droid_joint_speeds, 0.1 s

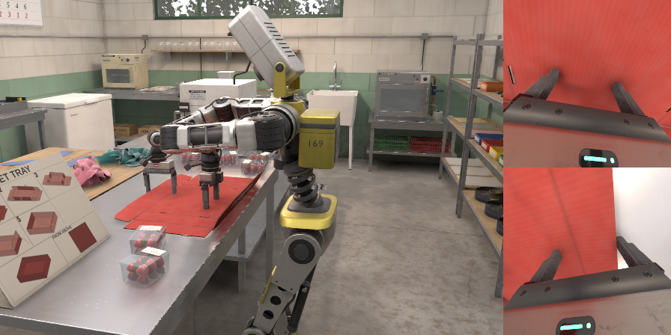R joints 89 14 -115 54 106 -71 -53, 559 -126 24, -5 1 -100, 100 0 -5, 102. L joints 83 -1 -107 92 -97 74 -84, 333 -80 15, -1 0 -100, 0 -100 0, 100. Torso joints 441. Base. Camera -241 1460 586, 25 -93 -26, -97 -26 0

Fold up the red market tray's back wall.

[0.15, 0.13, 0.03, 0.29, -0.02, -0.07, 0.15, 0.09, 0.00, 0.00, 0.00, 0.00, 0.00, 0.00, 0.00, 0.09, 0.000, 0.000, 0.000, 0.00]
